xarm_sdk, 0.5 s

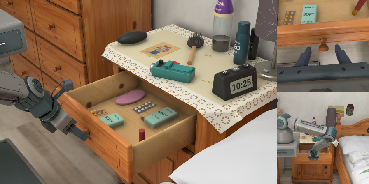R 306 269 67, -1 58 -82, 100 0 0, 62. Camera 1152 -147 734, -69 53 -50, 62 78 -2
arm.set_servo_cartesian([306.2, 269.0, 66.6, -179.7, -35.3, 90.1])
arm.set_gripper_position(479)

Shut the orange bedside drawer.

arm.set_servo_cartesian([306.2, 280.1, 50.2, -179.7, -35.3, 90.1])
arm.set_gripper_position(386)
